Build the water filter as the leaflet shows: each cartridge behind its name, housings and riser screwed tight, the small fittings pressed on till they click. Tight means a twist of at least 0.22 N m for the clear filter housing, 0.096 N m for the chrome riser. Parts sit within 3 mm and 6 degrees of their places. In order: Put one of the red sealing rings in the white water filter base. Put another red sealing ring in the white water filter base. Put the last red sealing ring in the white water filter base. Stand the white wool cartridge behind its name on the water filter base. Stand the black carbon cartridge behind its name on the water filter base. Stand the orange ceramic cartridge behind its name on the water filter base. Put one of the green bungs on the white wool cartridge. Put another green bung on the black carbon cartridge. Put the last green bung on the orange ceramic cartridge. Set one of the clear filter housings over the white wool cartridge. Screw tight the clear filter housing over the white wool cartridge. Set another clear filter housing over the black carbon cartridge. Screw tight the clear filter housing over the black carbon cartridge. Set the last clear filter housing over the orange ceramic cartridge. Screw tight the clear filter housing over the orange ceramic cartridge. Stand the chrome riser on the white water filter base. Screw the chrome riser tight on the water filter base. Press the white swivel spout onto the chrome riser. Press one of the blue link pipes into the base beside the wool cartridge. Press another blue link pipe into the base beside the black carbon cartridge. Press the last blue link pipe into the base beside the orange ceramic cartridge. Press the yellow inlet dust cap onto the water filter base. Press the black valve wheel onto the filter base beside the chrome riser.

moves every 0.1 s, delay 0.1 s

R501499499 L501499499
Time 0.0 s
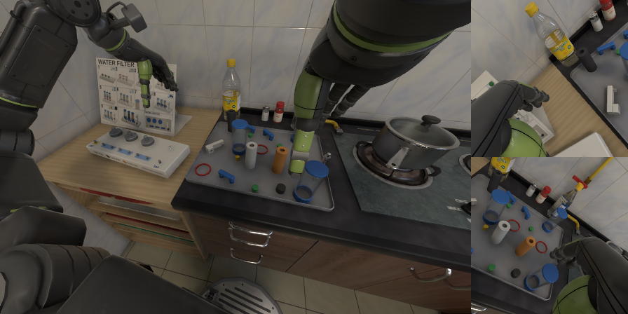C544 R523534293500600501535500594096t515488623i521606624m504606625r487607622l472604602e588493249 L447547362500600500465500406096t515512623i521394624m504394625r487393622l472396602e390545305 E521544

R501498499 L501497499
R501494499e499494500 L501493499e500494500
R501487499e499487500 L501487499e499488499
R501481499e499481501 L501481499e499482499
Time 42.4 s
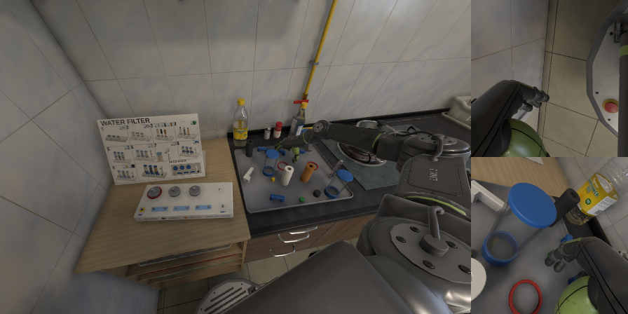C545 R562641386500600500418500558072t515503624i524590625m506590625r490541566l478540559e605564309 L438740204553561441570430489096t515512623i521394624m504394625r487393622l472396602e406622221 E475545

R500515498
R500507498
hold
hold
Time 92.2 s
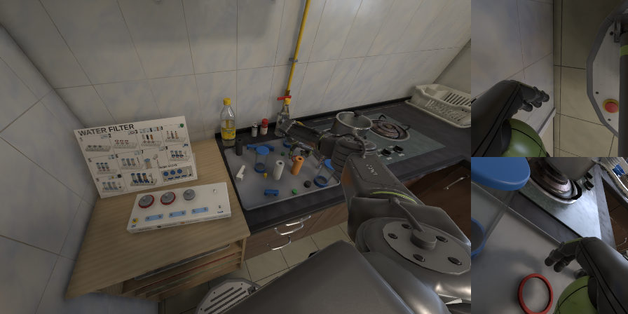C545 R585647398503600497599497517072t515503624i524590626m506590625r490540566l479539559e580577325 L438740204553561441570430489096t515512623i521394624m504394625r487393622l472396602e406622221 E475545

R500503499
R499503499
R499504499
R500504499
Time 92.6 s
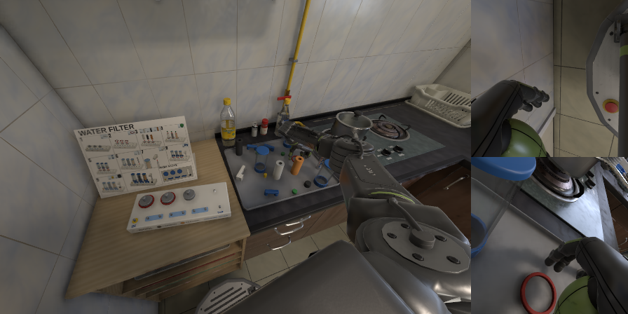C545 R585649398503600497599497517072t515503624i524590626m506590625r490540566l479539559e579578325 L438740204553561441570430489096t515512623i521394624m504394625r487393622l472396602e406622221 E475545

R500503499
R500503499
R500503498
R499498498
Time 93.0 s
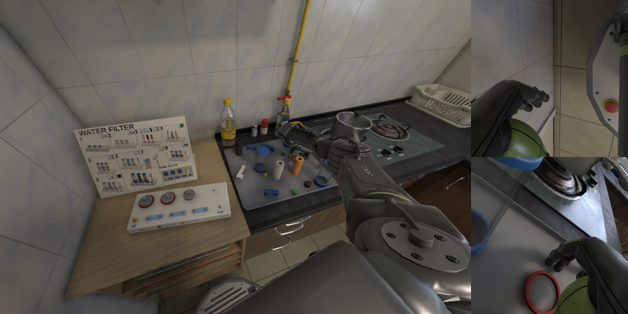C545 R585651398503600497599497516072t515503624i524590626m506590625r490540566l479539559e578579325 L438740204553561441570429489096t515512623i521394624m504394625r487393622l472396602e406622221 E475545

hold
hold
R500499499
hold
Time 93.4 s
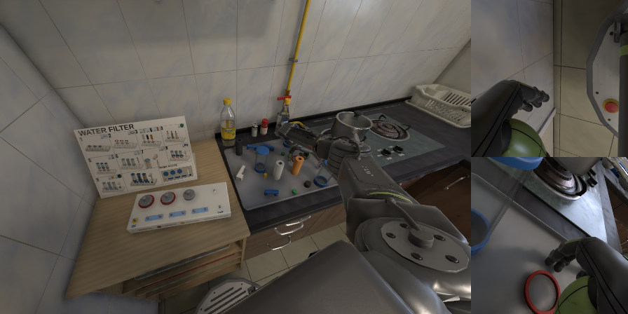C545 R585651398503600497599497516072t515503624i524590626m506590625r490540566l479539559e578579325 L438740204553561441570429489096t515512623i521394624m504394625r487393622l472396602e406622221 E475545

hold
Rt500506500i500496500m500495500
Rt500513500i500489500m500488500
Rt500513500i500489500m500488500
Rt500503500i499500500m500499500
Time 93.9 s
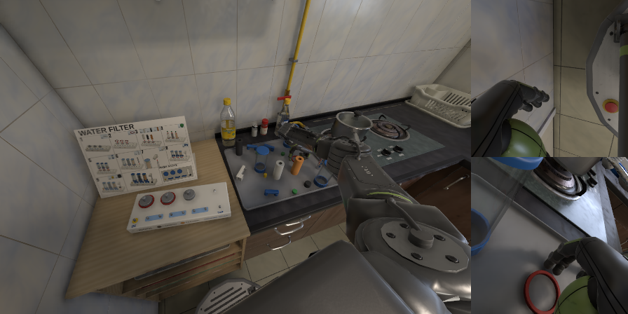C545 R585651398503600497599497517056t515511624i524582626m506581625r490540566l479539559e578579325 L438740204553561441570429489096t515512623i521394624m504394625r487393622l472396602e406622221 E475545

Rt500503500i500501500m501500500r500501498l500500499
Rt500504500i500499500m500499500r500500497l500500498
Rr500500497l500500497
R500500498m500498500r500500497
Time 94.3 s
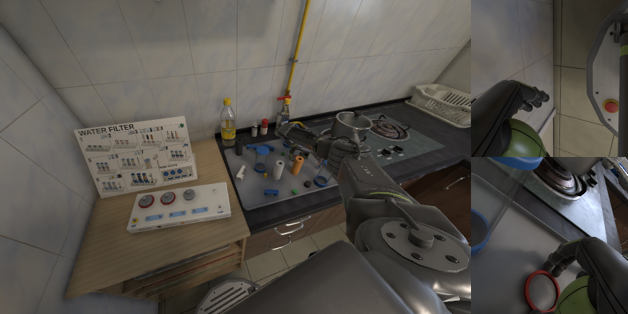C545 R585651398503600497599497517052t515514624i524580626m506580625r490540564l479540557e578579325 L438740204553561441570429489096t515512623i521394624m504394625r487393622l472396602e406622221 E475545

Rt500503500m500497500
Ri500498500r500501499
Rt500504500
hold
hold
R500499499
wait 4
R500498499
R500497499
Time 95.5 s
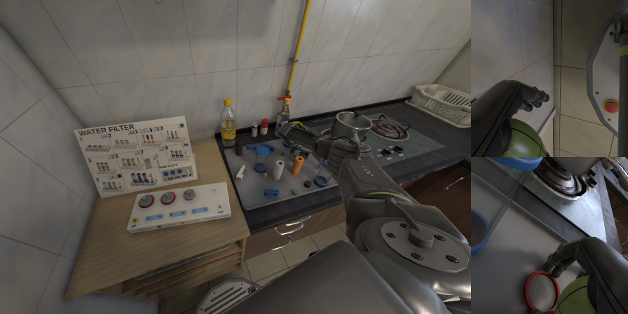C545 R585651398503600497599497517051t515514625i524580626m506579626r490541562l479539556e578579325 L438740204553561441570429489096t515512623i521394624m504394625r487393622l472396602e406622221 E475545

R500496499
R500494498
R500492498t500504499i500498499m500497499
R500494499m500497499
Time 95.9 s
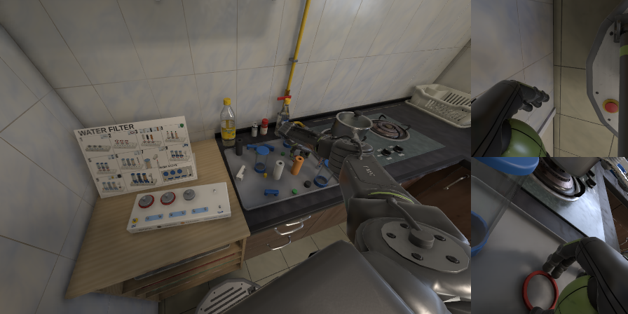C545 R585649398504600497599497516045t515518624i524578625m506577625r490541562l479539556e579578325 L438740204553561441570429489096t515512623i521394624m504394625r487393622l472396602e406622221 E475545

Rt500499500i500499500m500499500r499500503l500500503
Rm500501501
Rr500500502l500500502
Rr500500502l500500501
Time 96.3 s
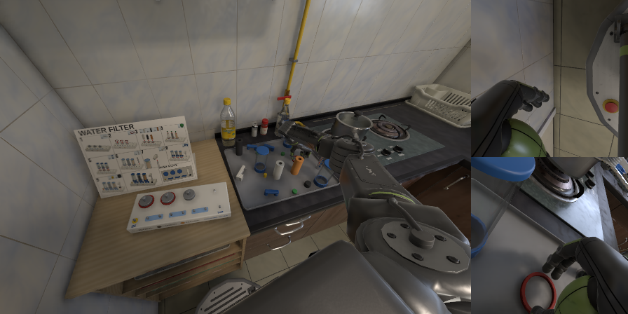C545 R585649398503600497599497517045t515517624i524577625m506577626r490541565l478539559e579578325 L438740204553561441570429489096t515512623i521394624m504394625r487393622l472396602e406622221 E475545

Rt500497500i500502500m500502500
Rt500488500i500511500m500511500r500499501
hold
hold
hold
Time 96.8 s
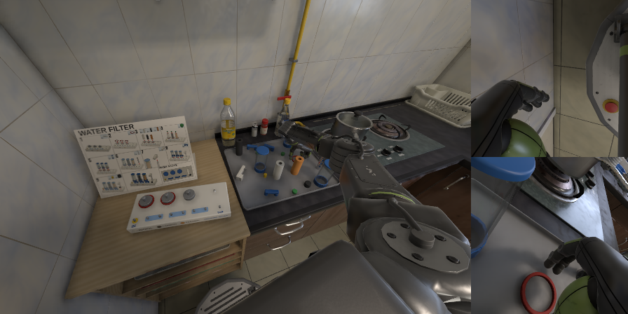C545 R585649398503600497599497517065t515507624i524587626m506587626r490540566l478539559e579578325 L438740204553561441570430489096t515512623i521394624m504394625r487393622l472396602e406622221 E475545

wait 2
R500500499
R500502498
R500503498500500501500
R500503499
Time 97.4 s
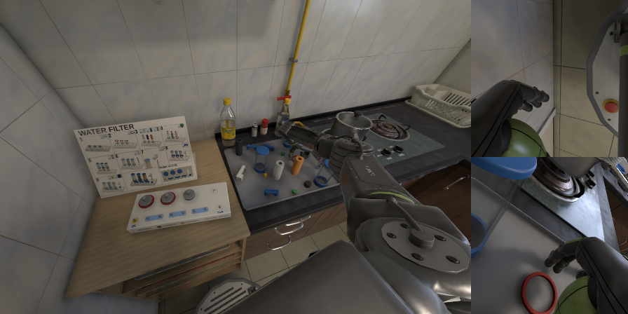C545 R585650398503600497599497517067t515506624i524588625m506588626r490540566l478539559e579578325 L438740204553561441570430489096t515512623i521394624m504394625r487393622l472396602e406622221 E475545

hold
hold
R500499498
hold
